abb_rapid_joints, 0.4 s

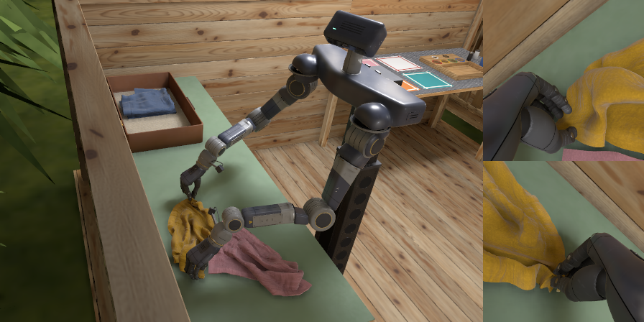R joints 52 38 -85 82 22 -53 29, 545 -181 34, -1 3 -100, 100 9 -1, 0, tips 20 42 125, 22 55 127, 5 40 122, -13 47 122, -27 49 109. L joints 11 32 -26 57 1 -51 21, 634 180 17, 1 0 -100, -100 -10 -1, 19, tips 15 -27 124, 21 -61 126, 4 -62 125, -13 -64 121, -27 -65 109. Torso joints 664. Base. Camera 950 1087 1165, -36 -73 -58, -92 38 9
T_ROB_R: MoveAbsJ [52.4,37.6,-84.7,81.6,22.3,-52.5,29.1], vmax, fine, tool0;
T_ROB_R: g_MoveTo 0.0;
T_ROB_R: Set_thumb [20.4,41.7,124.7];
T_ROB_R: Set_index [22.1,54.7,126.9];
T_ROB_R: Set_middle [4.7,40.1,121.9];
T_ROB_R: Set_ring [-12.8,46.9,122.1];
T_ROB_R: Set_little [-27.1,48.8,109.5];
T_ROB_L: MoveAbsJ [10.8,32.4,-25.7,57.2,1.1,-51.3,20.9], vmax, fine, tool0;
T_ROB_L: g_MoveTo 19.4;
T_ROB_L: Set_thumb [14.9,-27.1,124.4];
T_ROB_L: Set_index [20.8,-60.9,125.7];
T_ROB_L: Set_middle [3.8,-62.2,125.4];
T_ROB_L: Set_ring [-12.7,-63.8,121.3];
T_ROB_L: Set_little [-27.5,-65.0,109.3];
Set_torso [663.6];
Set_base [0.0,0.0,0.0];

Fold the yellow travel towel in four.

T_ROB_R: MoveAbsJ [52.3,37.6,-84.7,81.6,22.3,-52.6,29.1], vmax, fine, tool0;
T_ROB_R: Set_thumb [22.3,86.4,95.2];
T_ROB_R: Set_index [17.6,23.2,110.6];
T_ROB_R: Set_middle [5.6,34.0,117.5];
T_ROB_R: Set_ring [-12.7,47.6,122.0];
T_ROB_R: Set_little [-27.0,49.6,109.4];
T_ROB_L: MoveAbsJ [10.7,32.3,-25.7,56.8,1.1,-51.2,20.9], vmax, fine, tool0;
T_ROB_L: g_MoveTo 3.6;
T_ROB_L: Set_thumb [14.9,-35.0,124.5];
T_ROB_L: Set_index [20.8,-50.6,125.9];
T_ROB_L: Set_middle [3.8,-54.0,125.4];
T_ROB_L: Set_ring [-12.7,-56.1,121.4];
T_ROB_L: Set_little [-27.5,-56.8,109.3];
Set_base [0.0,-0.1,0.0];
